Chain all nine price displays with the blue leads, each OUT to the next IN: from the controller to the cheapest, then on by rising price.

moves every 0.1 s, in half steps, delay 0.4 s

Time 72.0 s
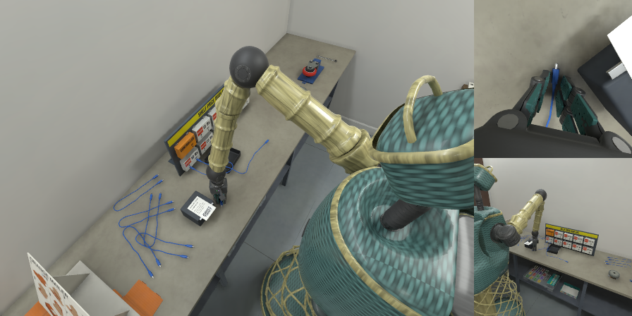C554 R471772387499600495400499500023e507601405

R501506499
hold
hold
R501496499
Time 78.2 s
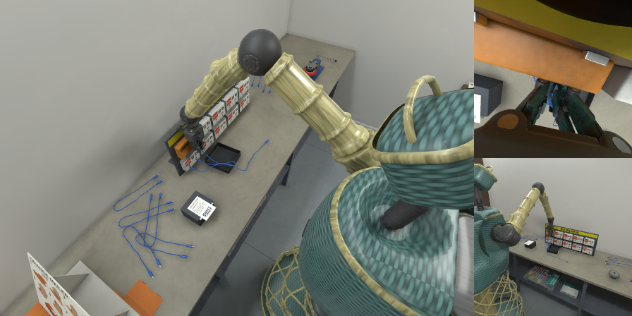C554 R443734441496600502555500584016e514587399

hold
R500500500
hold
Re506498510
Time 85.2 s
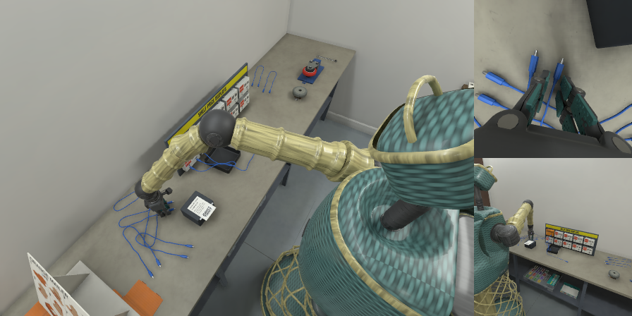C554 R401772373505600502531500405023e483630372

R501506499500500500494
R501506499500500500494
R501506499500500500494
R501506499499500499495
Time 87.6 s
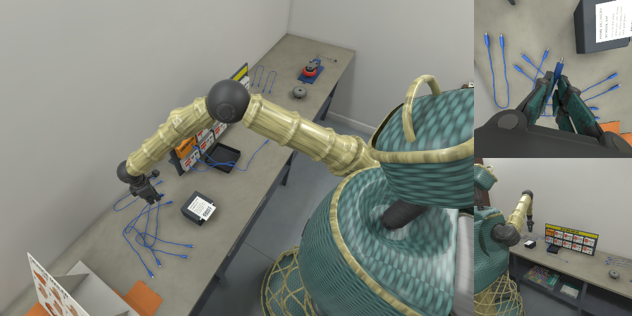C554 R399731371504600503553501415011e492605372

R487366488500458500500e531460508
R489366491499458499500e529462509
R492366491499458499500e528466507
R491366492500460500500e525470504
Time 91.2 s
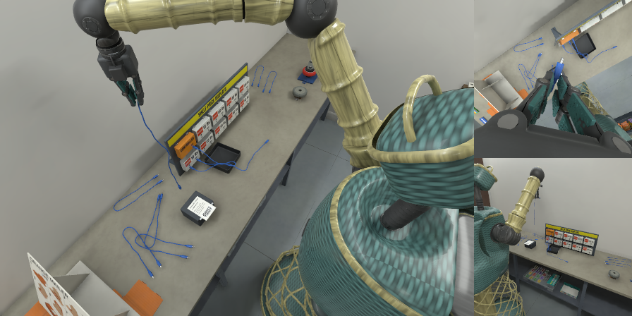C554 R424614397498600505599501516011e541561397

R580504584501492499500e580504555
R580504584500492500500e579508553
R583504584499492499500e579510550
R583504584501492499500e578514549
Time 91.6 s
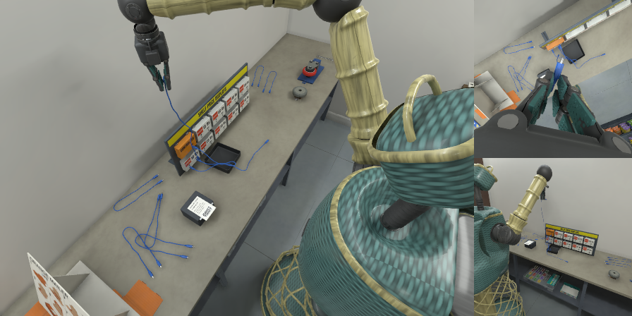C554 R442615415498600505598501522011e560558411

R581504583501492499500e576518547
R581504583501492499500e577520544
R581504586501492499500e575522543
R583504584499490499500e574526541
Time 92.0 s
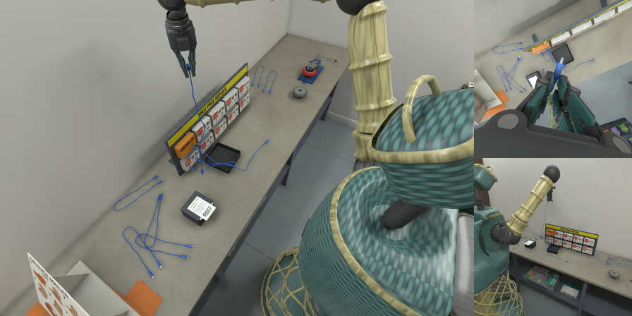C554 R459617433498600504596501528011e577560423

R583504584499490499500e573530540
R581504583501490499500e571532536
R581504583501492499500e567534534
R581504583501492499500e566536532
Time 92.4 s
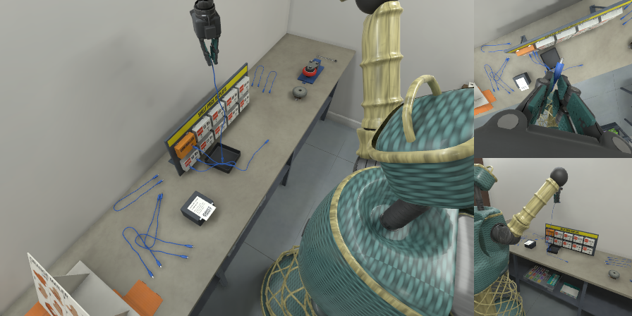C554 R477618452497600505594501534011e595564433

R581504583501490499500e563536529
R581504583501490499500e561538526
R581504583501490499500e557540525
R581504583501490499500e555540523
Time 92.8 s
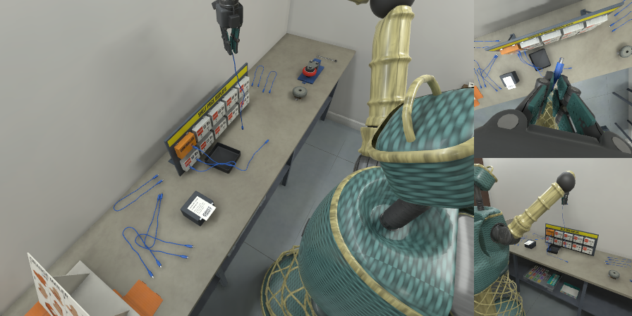C554 R495619470497600504591501541011e611572441

R581506583501490499500e551540522
R580516581500490497500e548544521
R576530580500490500500e547548523
R565556571501490499500e545554524
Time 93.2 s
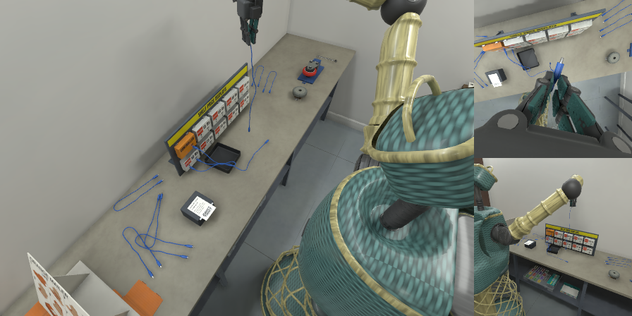C554 R512621488497600504588501548011e625580448

R552572553501492499500e540556524
R528550529501494499500
R507516507
R498496494501500499500
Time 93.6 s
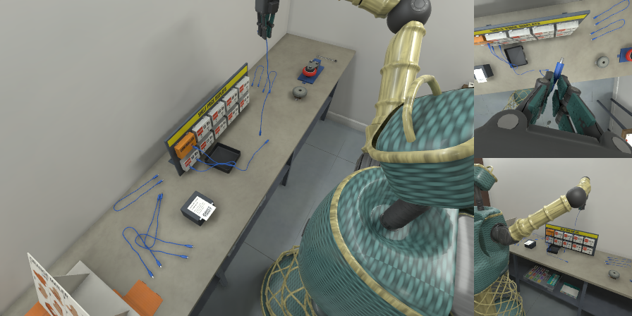C554 R529626506496600503584502554011e636590453

hold
hold
hold
R495496491
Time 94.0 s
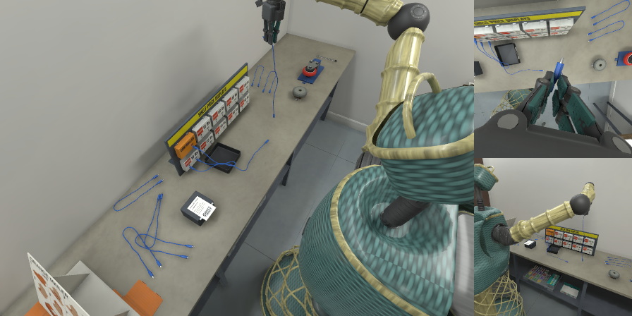C554 R535636512496600504582501558011e641598456

R495496491
R496498493
R500500497
hold
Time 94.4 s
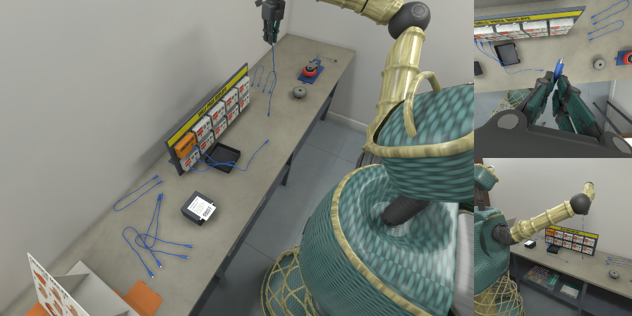C554 R534635511497600504582500557011e641597455

hold
hold
hold
hold
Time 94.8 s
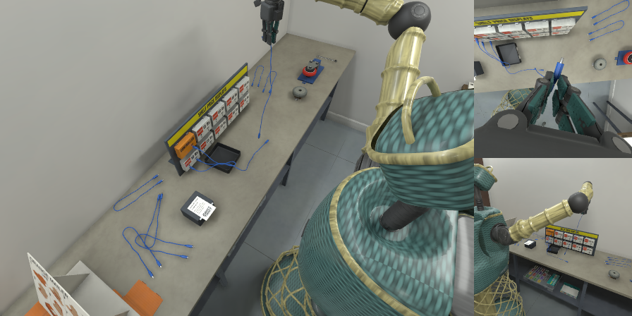C554 R533634509497600504582500557011e641597455

R498544494500496500500
R497594497500492500500e520550522
R493622495500490500500e522584540
R488620492500490500500e515606548
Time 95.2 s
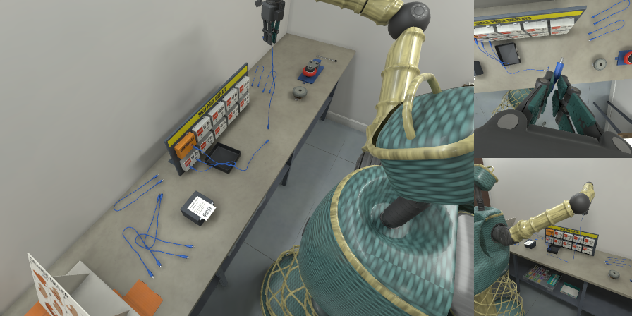C554 R534635511497600504582501557011e641597455

R485620486500490500500e509590537
R479614479498490501500e501558523
R467602463500490500500e491530514
R458598449500490500500
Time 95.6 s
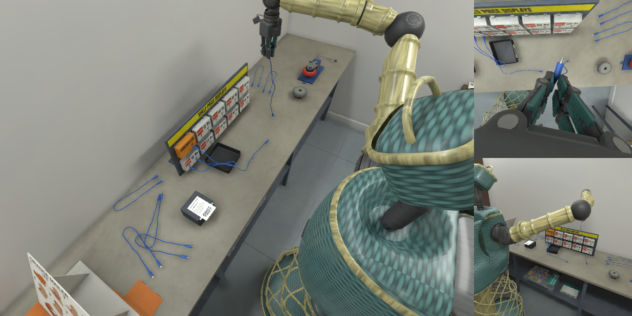C554 R532654509497600504578500562011e644607460

R447590440501490501500
R438582432501490501500
R432572424501490501500e454498511
R427562418500492500500e446486508
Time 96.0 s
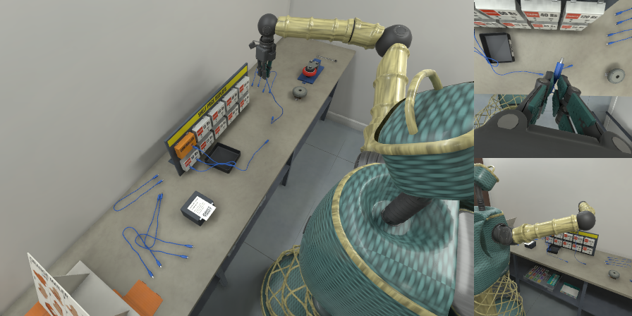C554 R528679505497600503574500568011e643620466

R426554416500492500500e439478503
R423548416500492503500e433482503
R423544419500492503500e432492504
R427544423499492501500
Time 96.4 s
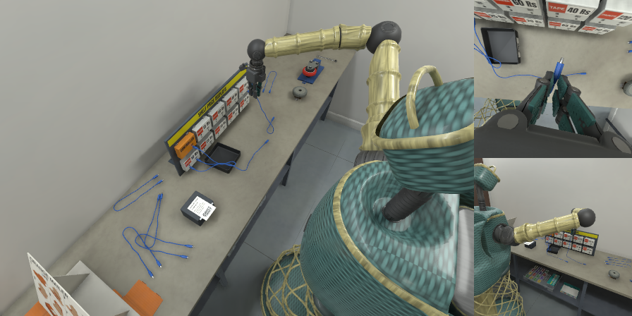C554 R516697492496600503569500573011e633617467

R429546426499492501500
R432548432497494503500e414492496
R432556435497494503500e408500496
R428562433500494503500e403506493
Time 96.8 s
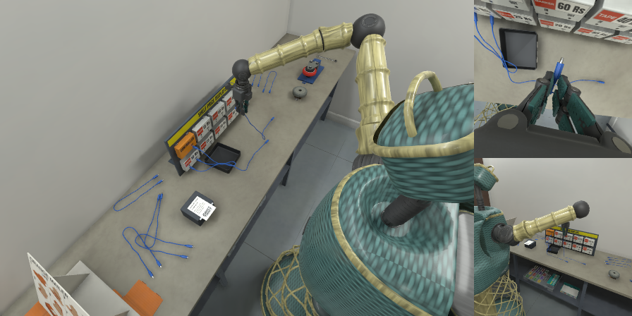C554 R499706473497600504564499577011e616610467

R427570436501492501500e399512491
R433580445e401524491
R443588462499494501500e411534493
R453596480e421542495
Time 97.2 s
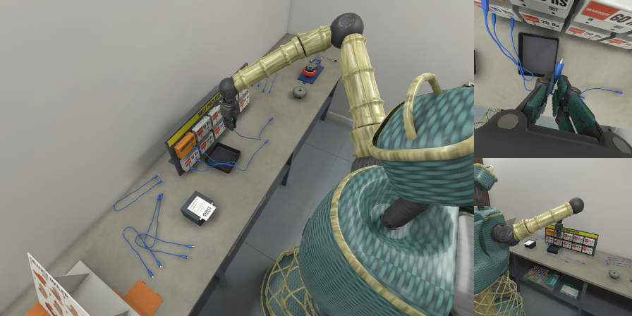C554 R484718458496600503560500580011e596608466

R463594495500496503500e435546499
R470584500e448546501
R477570504501498501500
R484560509
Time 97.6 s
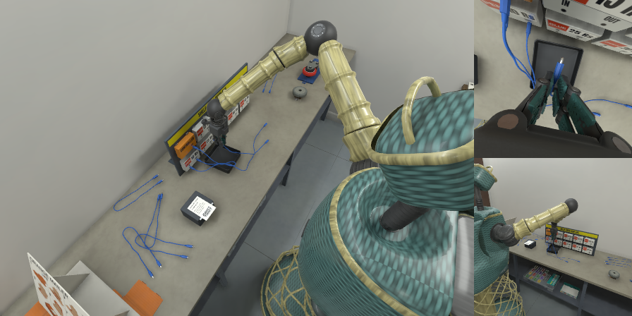C554 R471736447497600503557500582011e574613464

R490550509
R493538507
R493524504
R496512501
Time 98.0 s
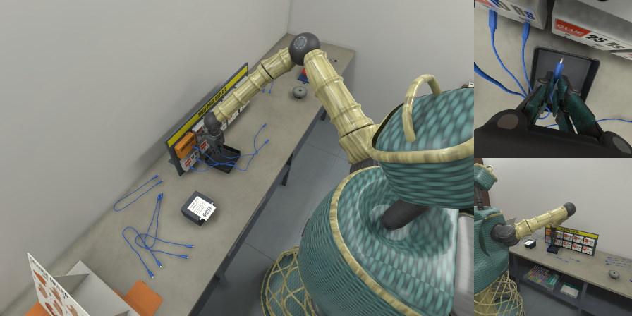C554 R465753448496600503555500583011e561622464

R497506500
Re504510504
R500498500
hold
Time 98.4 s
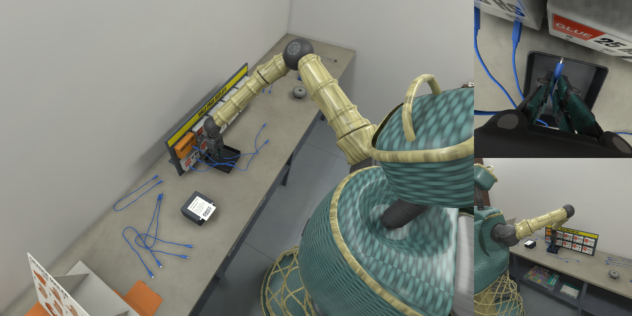C554 R463761449496600503555500583011e556627463

hold
hold
hold
hold
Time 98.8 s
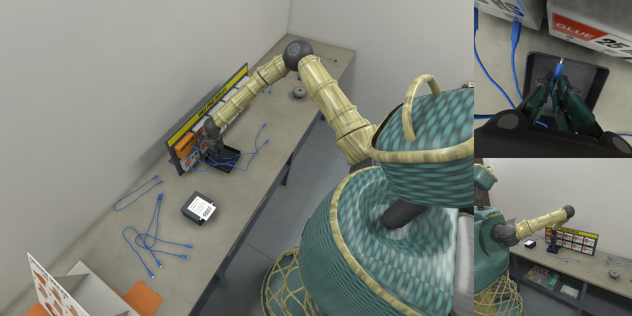C554 R463762449496600503555500583011e557628464

R501500501
R503502503
R504502504
R504500504
hold
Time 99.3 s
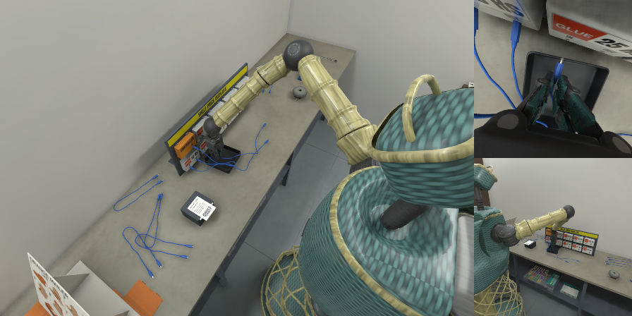C554 R463761449496600503555500583011e557628464

R500500500
R499500499
hold
R490502501
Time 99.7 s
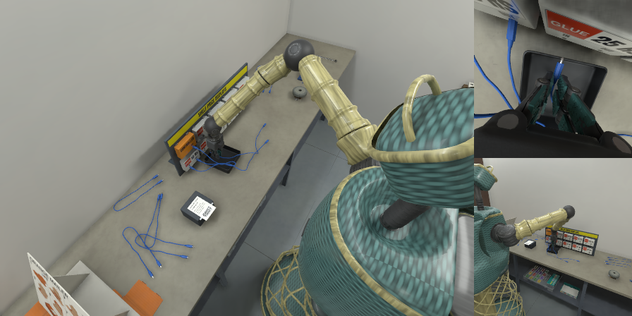C554 R464762450496600503555500583011e557628464

R477504501500500503500
R473504505
R477502510
R484500509
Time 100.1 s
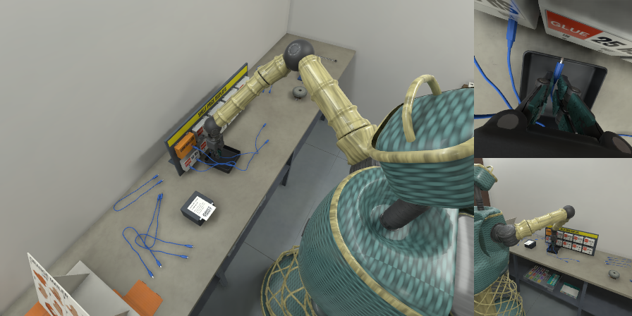C554 R464762450496600503555500583011e557629464

R487498506
R487498506
R487498506
R485498508
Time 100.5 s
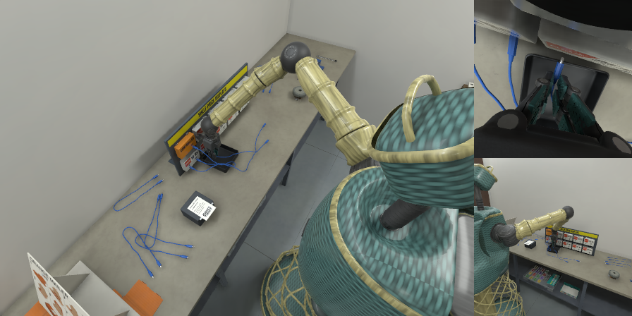C554 R459763452495600503555501583011e554630463

R482498510
R482498510
R484498512
R485500510
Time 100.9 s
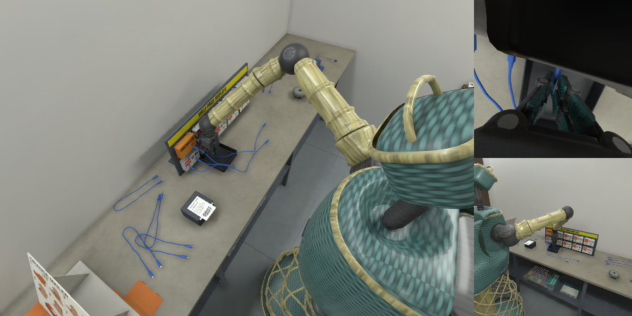C554 R457763453495600502555501583011e553631463

hold
R490498506
hold
hold
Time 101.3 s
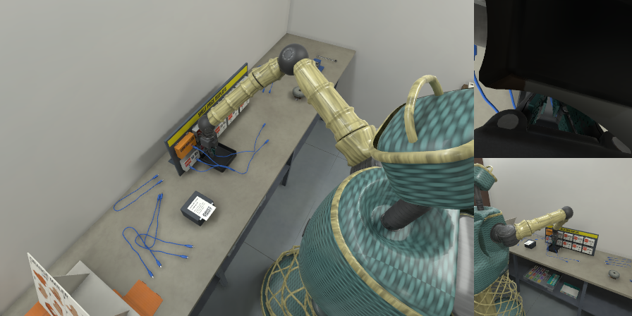C554 R455763454494600503555501583011e552632462

R494498502500500497500e499508501
R497500500501500499500
R494500502
R488500505
R485500508500500500500
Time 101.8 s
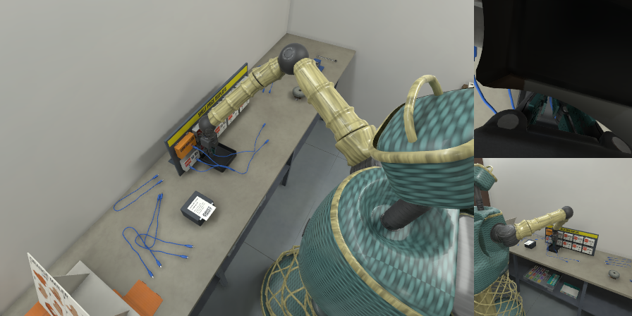C554 R455763454492600504555501583011e552631462

R484500509
hold
hold
hold
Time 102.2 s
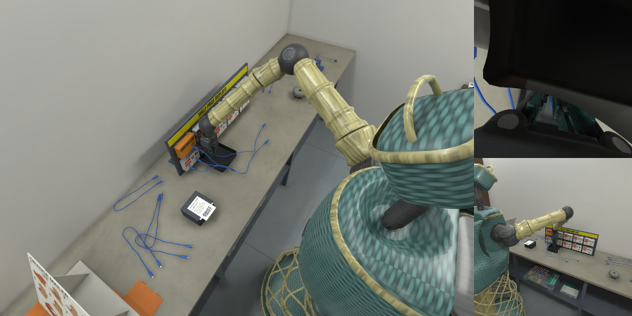C554 R455763455492600505555501583011e552632463

R493498504
R496498501498500491515
R497498500
hold
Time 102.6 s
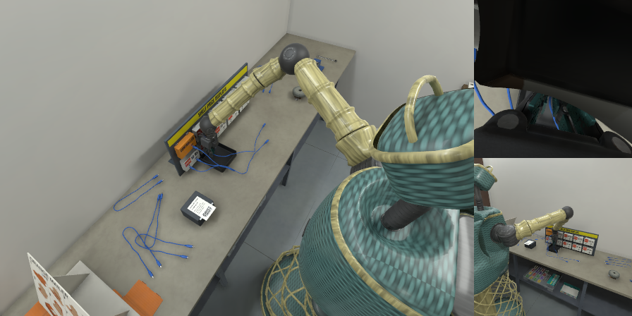C554 R454763455489599505555501583011e553631463

hold
hold
hold
R500492497499500496506
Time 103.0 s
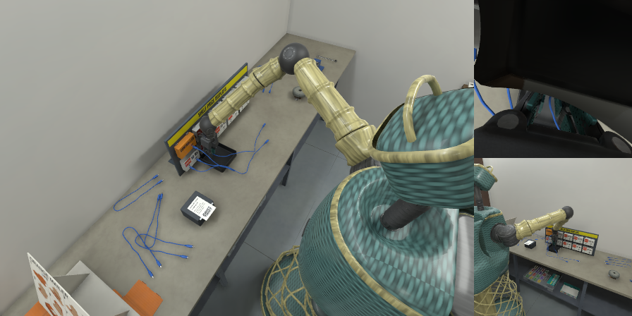C554 R454763455490599505555501583026e552631463

R507482493
R522464486
R535450480499504496500e532464503
R540444478499522496500e533458501
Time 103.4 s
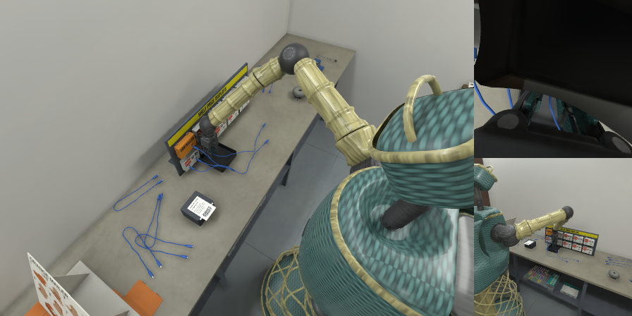C554 R455763455490599505555501583026e552631463

R538448477499544496500e527454495
R535458480497560497500
R534468481497568497500
R532474482497572497500e508462488
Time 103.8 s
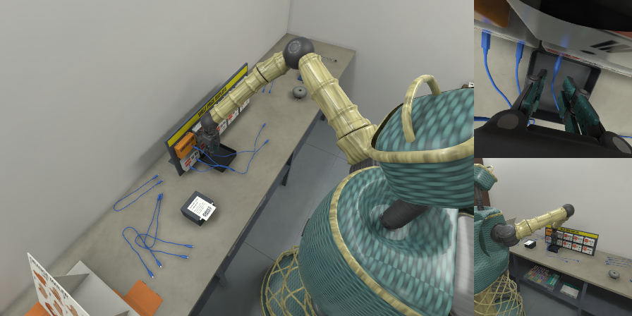C554 R460755452492600505558501582032e557626463

R531478483496574498500e508470491
R532486485496574498500e509472492
R532490485496572498500e508474491
R535498482494572500500e508476491
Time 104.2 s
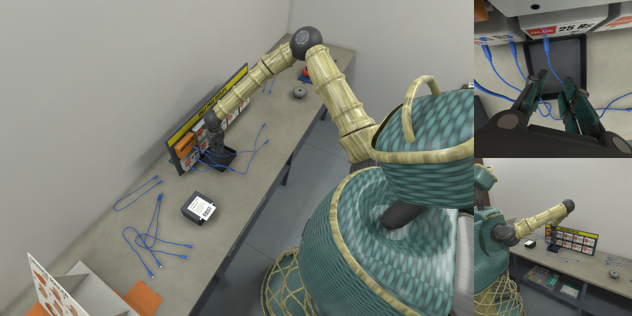C554 R467746448496600505587501549032e561615461

R535504482496570501500e506476489
R534518484497568500500e501482492
R526530487497560500500e491492492
R516540491497542500500e482504495
